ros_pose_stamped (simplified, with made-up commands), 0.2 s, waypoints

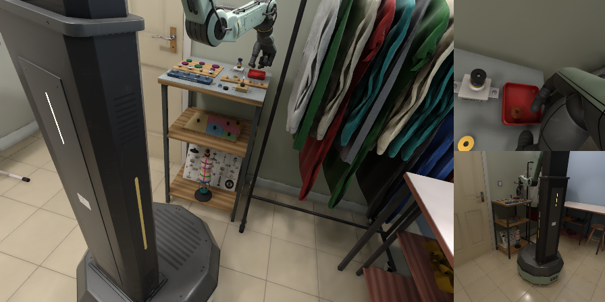R 676 0 870, -21 6 -98, 97 -13 -21, 20, tips 22 29 129, 23 84 131, 8 52 89, -13 48 80. Base. Camera -347 -454 1209, 71 37 -60, 54 -83 13
pose: {position: {x: 0.6756, y: -0.0002, z: 0.8699}, orientation: {x: -0.750, y: -0.652, z: 0.059, w: 0.092}}
gripper: {position: 0.0203}
thumb: {thumb_x: 0.0222, thumb_y: 0.0287, thumb_z: 0.1290}
index: {index_x: 0.0229, index_y: 0.0840, index_z: 0.1307}
middle: {middle_x: 0.0083, middle_y: 0.0523, middle_z: 0.0892}
ring: {ring_x: -0.0133, ring_y: 0.0485, ring_z: 0.0796}
base: {forward: 0.0000, left: 0.0000, turn_left: 0.000}

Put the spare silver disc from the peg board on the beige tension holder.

pose: {position: {x: 0.6625, y: -0.0079, z: 0.8696}, orientation: {x: -0.701, y: -0.708, z: 0.049, w: 0.073}}
gripper: {position: 0.0202}
thumb: {thumb_x: 0.0224, thumb_y: 0.0280, thumb_z: 0.1290}
index: {index_x: 0.0229, index_y: 0.0835, index_z: 0.1306}
middle: {middle_x: 0.0084, middle_y: 0.0523, middle_z: 0.0893}
ring: {ring_x: -0.0133, ring_y: 0.0485, ring_z: 0.0793}
